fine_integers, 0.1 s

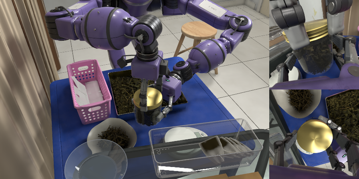R 716 -133 186, 0 1 -100, -84 54 1, 94. L 717 -135 120, 57 -81 -13, -82 -57 0, 93. Camera 1301 -328 732, -75 19 -64, 28 96 -4
71637,-13286,18575,-15047,27557,167,9360,71655,-13501,11970,17692,-9232,15512,9320

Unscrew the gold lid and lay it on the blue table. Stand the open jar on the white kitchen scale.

71675,-13196,18575,-20944,23353,62,8406,71667,-13444,11882,17725,-9200,15423,8370
